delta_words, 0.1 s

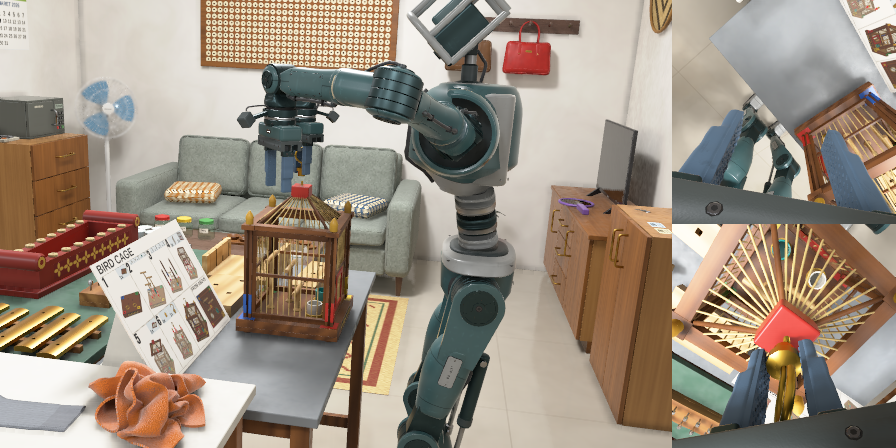R -74 280 1697, 0 100 0, 65 0 -76, 25. L -107 257 1369, 0 100 0, -50 0 87, 64. Base. Camera 689, 1 24 97, 100 -5 0

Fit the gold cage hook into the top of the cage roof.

R up 1 ccw 24 close 24 L right 0 B500500500
